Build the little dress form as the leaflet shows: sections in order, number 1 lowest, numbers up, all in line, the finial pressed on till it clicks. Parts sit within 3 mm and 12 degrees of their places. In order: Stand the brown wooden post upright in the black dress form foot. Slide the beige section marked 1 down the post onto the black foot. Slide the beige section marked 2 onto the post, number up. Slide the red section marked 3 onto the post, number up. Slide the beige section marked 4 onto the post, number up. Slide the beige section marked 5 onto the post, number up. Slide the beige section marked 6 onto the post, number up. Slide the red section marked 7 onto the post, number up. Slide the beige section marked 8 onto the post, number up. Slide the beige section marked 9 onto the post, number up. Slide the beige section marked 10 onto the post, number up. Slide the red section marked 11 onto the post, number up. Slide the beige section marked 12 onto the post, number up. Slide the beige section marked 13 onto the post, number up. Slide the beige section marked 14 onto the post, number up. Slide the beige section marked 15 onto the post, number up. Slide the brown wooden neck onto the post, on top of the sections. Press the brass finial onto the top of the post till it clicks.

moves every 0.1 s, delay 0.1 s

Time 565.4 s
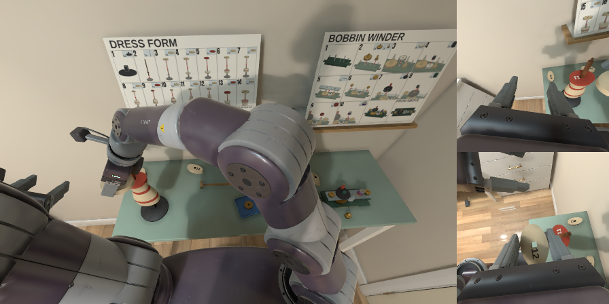C551 R421612317444582495490500600056e510543285 L385610315483554583593536496061e449536260

R502499500
hold
hold
R500499505
R499499511500500501500
R497499521500501502500
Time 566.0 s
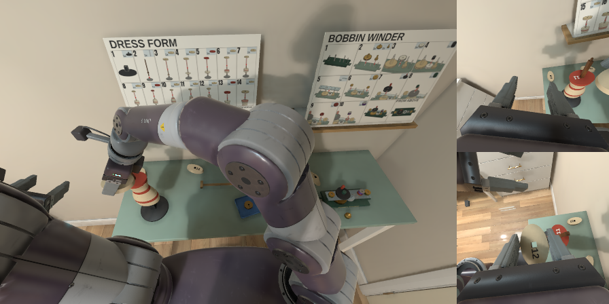C551 R421612319443582494490500600056e509544287 L385610315483554583593536496061e449536260

R495498530500501502500
R494499533500500502500
R494500531
R496501524501501502500
R498502515501501502500
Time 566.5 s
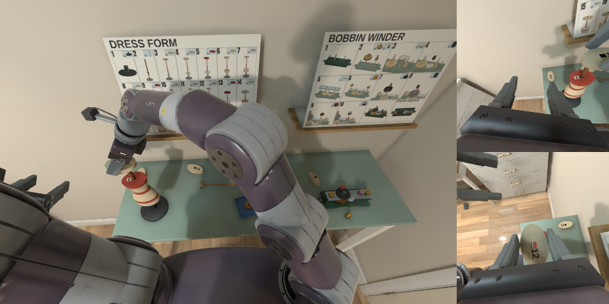C551 R418612335441581495491500600056e505550296 L385610315483554583593536496061e449536259

R500502506
hold
R501500499
hold
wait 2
R501500498
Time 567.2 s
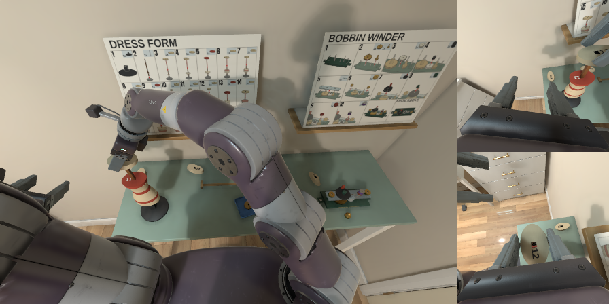C551 R417613337440580495491499600056e504551297 L385610315483554583593536496061e449536259

R499501497
R498502498499500500500
R499503499
R501504499
R502503499
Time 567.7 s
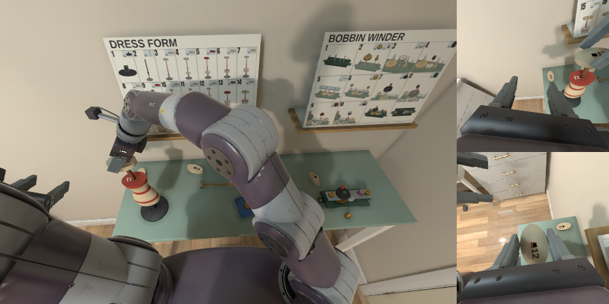C551 R417615336440580494491500600056e503552297 L385610315483554583593536496061e449536259

R501501499
hold
hold
hold
R502499500
R502499500501499500500
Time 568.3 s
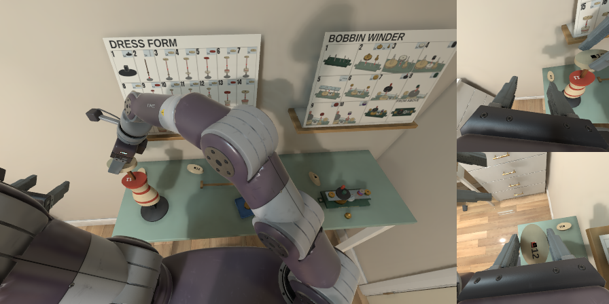C551 R417616336440580495491500600056e503552297 L385610315483554583593536496061e449536259

R502500500
R501501499
R501502499
R501502499
R502501499
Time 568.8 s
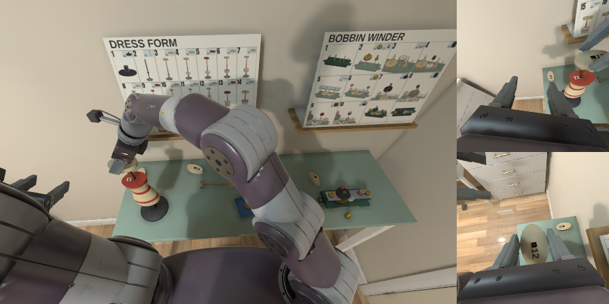C551 R417617336441580495490500600056e503552297 L385610315483554583593536496061e449536259

R502501499
R501501500
hold
hold
hold
R502505499
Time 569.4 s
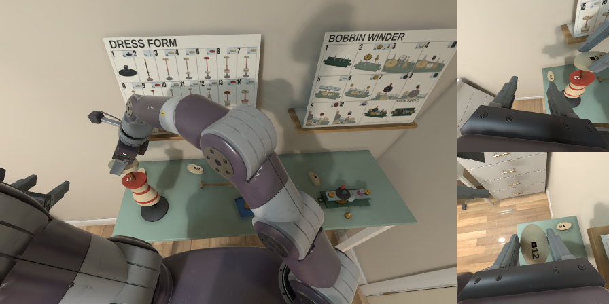C551 R417617336441580495490500600056e503553298 L385610315483554583593536496061e449536259

R502514499
R501525499
R501533500
R501533500500500501500
R502527499
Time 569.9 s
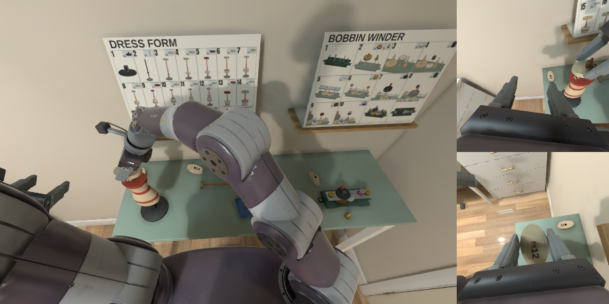C551 R417630336441580494490500600056e500556300 L385610315483554583593536496061e449536259

R502516499
R502507499
hold
R501500499
hold
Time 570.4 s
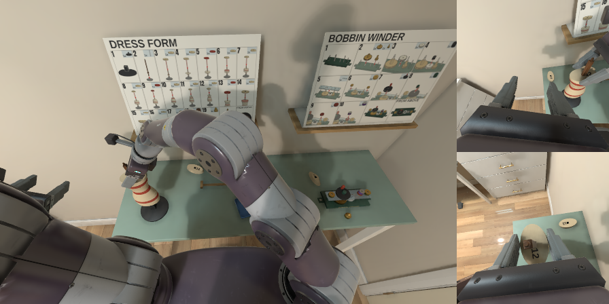C551 R417636336440580495490499600056e499558301 L385610315483554583593536496061e449536259

hold
R501500499499500500520
hold
hold
hold
hold
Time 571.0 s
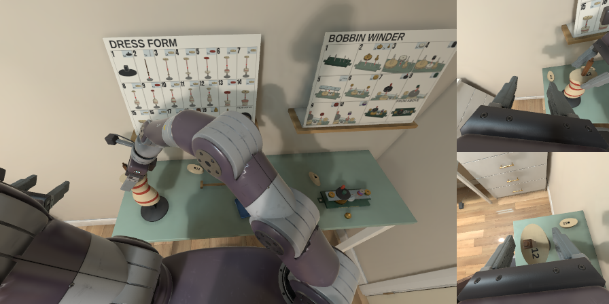C551 R417637336440580494490500600076e499558301 L385610315483554583593536496061e449536259

hold
R505498500 L497502505501500499512
R510496500 L492505513502500498500
R517493501 L486511523503501497500
R524492503500501500500 L481516531504501496500
R529491506501502500500 L481522537503501495500
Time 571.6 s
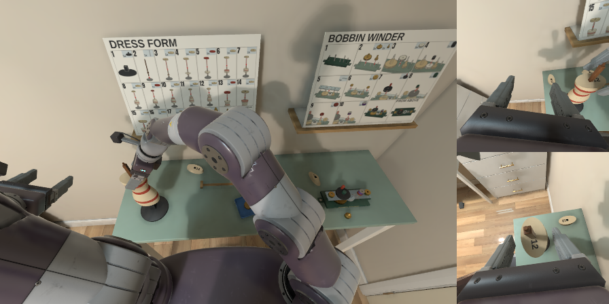C551 R424634337440580495491500600076e503554300 L379615325487551585595531496073e436538263

R535491509500504501500 L484526540503501495500
R542491514500507502500 L489530540503500495500
R547491518501511502500 L493533538502500494500
R550491517501513502500 L497535537501500494500
R552492515501513502500 L500537535501499495500
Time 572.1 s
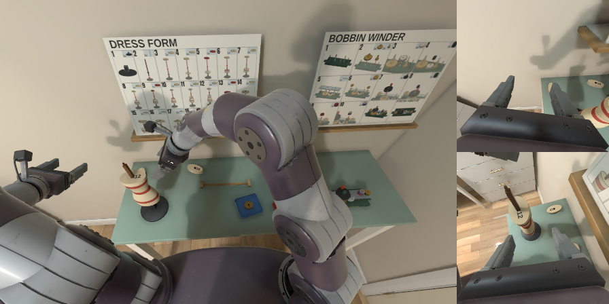C551 R446630345436577506508498600076e518545297 L373633347495550587598520495073e415550277

R553492512502513503500 L504539533500499496500
R554492509502514503500 L508541531499500496500e480527531
R555492507502514502500 L512542529498500495500
R555492504502514502500 L515543527498499495500
R555492501502514502500 L518544524498499496500
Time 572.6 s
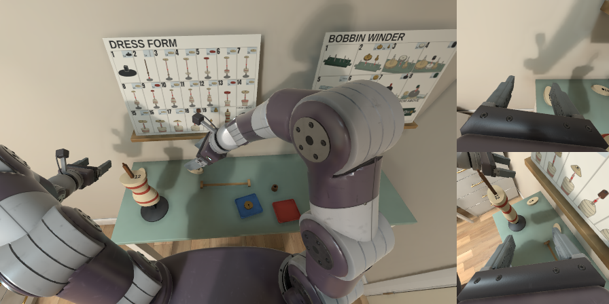C551 R476625350436572526533496594076e534537288 L377657365500552585599510494073e405566293

R555492500502514502500 L520544521497500496500
R555492499503514501500 L523545518497500496500
R555492498503514501500 L524545516497499497500
R556493497503515501500 L524543512496499497500
R556492496503515501500 L524539509496500498500
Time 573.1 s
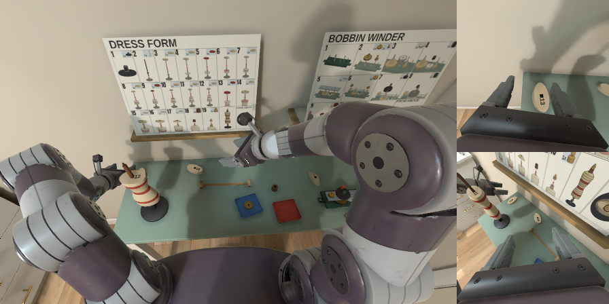C551 R506621350442567547557493582076e544534274 L388682375503558582600502494073e405584307

R555492495503514501500 L519529506497500498500
R555492496503514501500 L512517503
R556492495503515500500 L506508500499500500500
R556492494503515500500 L503502499
R556492493504514500500
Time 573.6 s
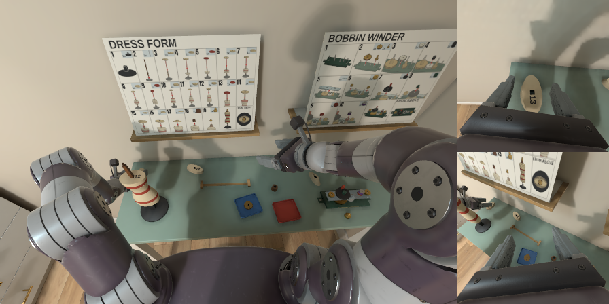C551 R536616347456562565577490563076e544533263 L394691377505560580600500494073e407591312

R556492491504514500500
R555492489503514499500
R555493488503514499500 L500499499
R555493485503514499500
R554493482503514499500
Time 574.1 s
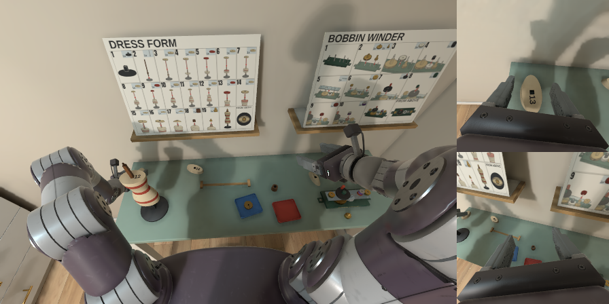C551 R566612340474557578590486540076e543533262 L394691377505560580600500494073e407591311

R553492480503514499500
R552493478503514499500
R549494477503513499500
R544494477502511498500
R533495481502508498500
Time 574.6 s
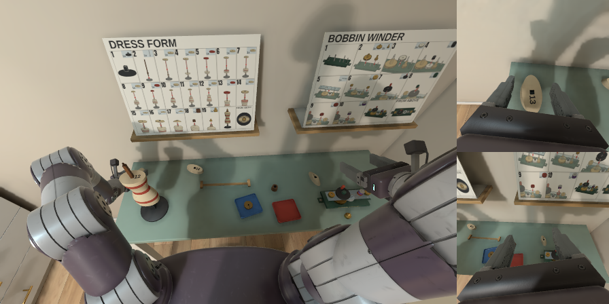C551 R592609328494553585597483517076e547533264 L394691377505560580600500494073e407591312

R522497488501506499500
R511499494
hold
R501499499
hold
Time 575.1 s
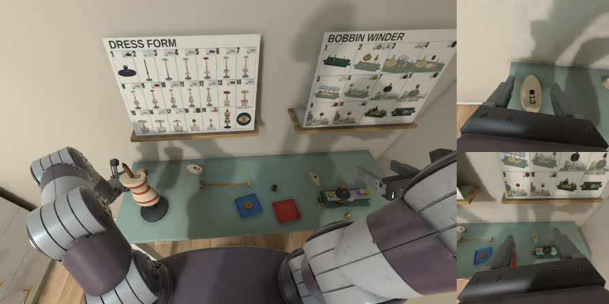C551 R598608325499552585598482512076e548533264 L394691377505560580600500494073e407591311

hold
hold
L501499499
L502498499
hold
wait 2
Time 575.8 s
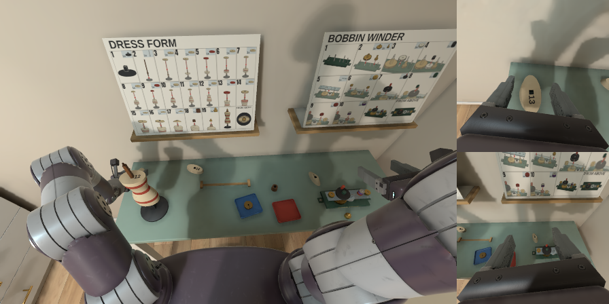C551 R598608325499552585598482512076e548533264 L394691377504560580600501494073e407591312

L501501500
L501503500
L501507500
L501509501
L501510501
L501510501500501499500
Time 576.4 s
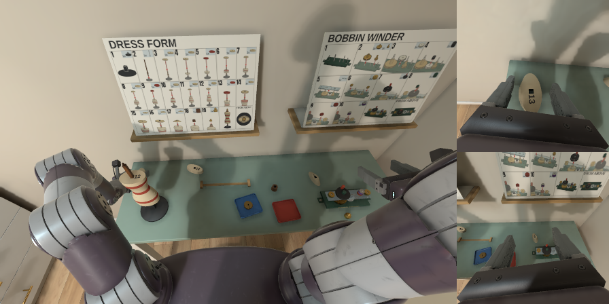C551 R598608325499552585598482512076e548533264 L395694377505560580600500494073e407594312

L501507500
L500503500
L500501499
hold
hold
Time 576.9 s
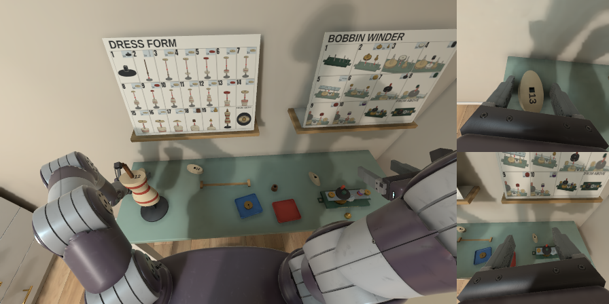C551 R598608325499552585598482512076e548533264 L395698378506560579600499493073e406597313

hold
L501499500501500500497
hold
L500499499500500500497
L500499499
